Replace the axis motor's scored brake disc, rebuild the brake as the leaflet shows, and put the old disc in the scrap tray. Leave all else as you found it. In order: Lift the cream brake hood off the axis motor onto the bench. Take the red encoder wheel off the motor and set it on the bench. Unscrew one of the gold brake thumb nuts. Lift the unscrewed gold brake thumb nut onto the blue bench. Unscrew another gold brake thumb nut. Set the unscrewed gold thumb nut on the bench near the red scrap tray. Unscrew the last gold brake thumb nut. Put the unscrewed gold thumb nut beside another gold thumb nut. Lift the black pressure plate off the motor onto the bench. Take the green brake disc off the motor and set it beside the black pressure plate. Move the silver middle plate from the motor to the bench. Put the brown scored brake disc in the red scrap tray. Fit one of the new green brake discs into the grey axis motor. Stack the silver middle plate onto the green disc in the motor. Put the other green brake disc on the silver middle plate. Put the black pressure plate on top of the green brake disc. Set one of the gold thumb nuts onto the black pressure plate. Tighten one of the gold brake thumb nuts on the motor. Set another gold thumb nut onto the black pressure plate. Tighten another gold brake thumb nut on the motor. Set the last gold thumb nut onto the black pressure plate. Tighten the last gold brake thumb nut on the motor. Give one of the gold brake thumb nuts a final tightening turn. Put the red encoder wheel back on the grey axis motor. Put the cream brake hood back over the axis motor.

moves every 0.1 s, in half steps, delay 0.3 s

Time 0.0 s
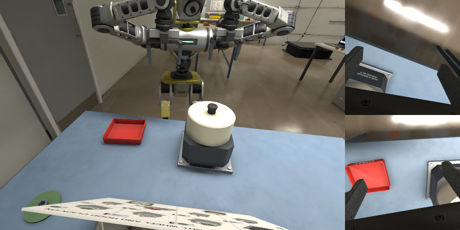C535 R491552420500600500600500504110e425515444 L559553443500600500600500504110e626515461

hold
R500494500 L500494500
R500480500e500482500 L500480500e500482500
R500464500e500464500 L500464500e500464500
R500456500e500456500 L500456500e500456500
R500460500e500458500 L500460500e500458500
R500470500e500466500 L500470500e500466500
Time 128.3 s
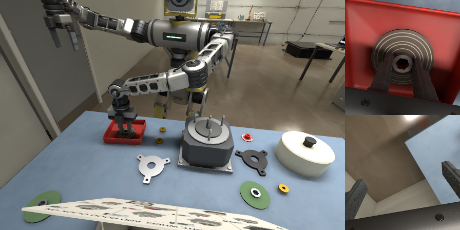C535 R381544440500600500590500456110e382521505 L448622388499600500599501487027e519550388

hold
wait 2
L504470500500502500500
L508440497502504499500
L519436492503516501500
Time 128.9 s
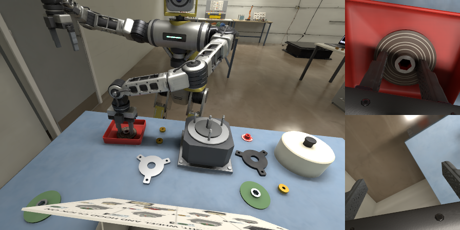C535 R381544440500600500590500456110e382521505 L448622388498600501599502487044e520550388

L536454489504528500500
L545474485504534500500e541480476
L546490487506536498500
L546498487505536497500
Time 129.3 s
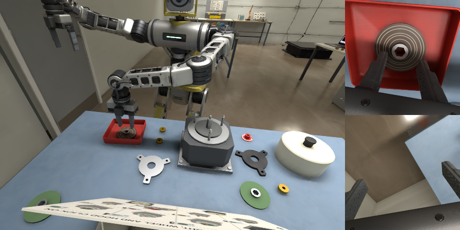C535 R381544440500600500590500456110e382521505 L452611387498600502598502478044e523546385

L545500488503534498500
L528502491502522499500
hold
hold
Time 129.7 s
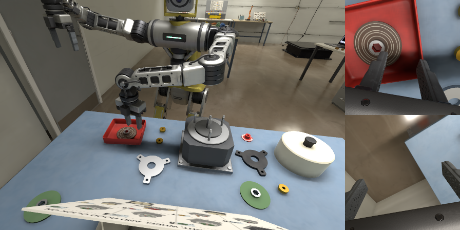C535 R381544440500600500590500456110e383521505 L461609384501600506588502453044e532543380

L499500503
hold
L500500500
B501500493
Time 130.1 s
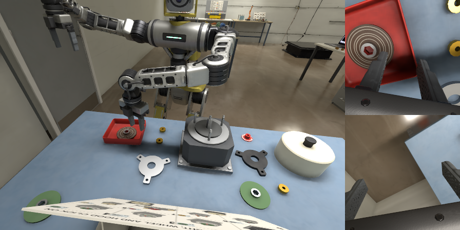C535 R381544440500600500590500456110e383521505 L464609383501600506585502448044e535543379

B504500480
R498500501 L498500501 B507500465
B510499452
R499500503 L498500501 B512499442
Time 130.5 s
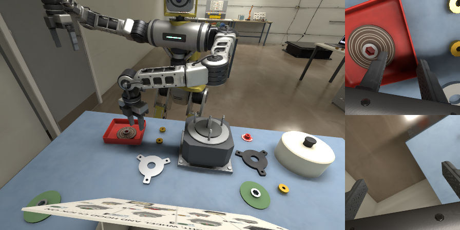C535 R380544441500600500589500455110e383521505 L462609384501600506584502446044e534543379

B513499434
L498500501 B514499429
R498500501 B514499428
R498502501502502499500 B514499429
